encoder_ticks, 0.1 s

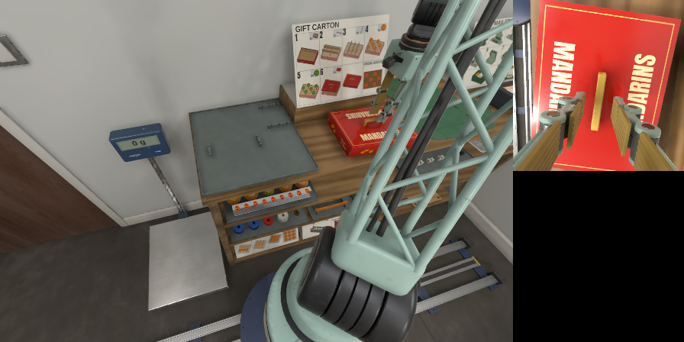R joints 58 30 111 0 40 -128, 394 -593 115, 0 0 -100, 94 -34 0, 40. Torso joints 78. Camera 45 171 640, 52 -32 -79, -52 -86 0
2712,2386,3308,2046,2499,590,40,78

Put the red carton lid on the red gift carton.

2713,2360,3287,2046,2547,589,40,78
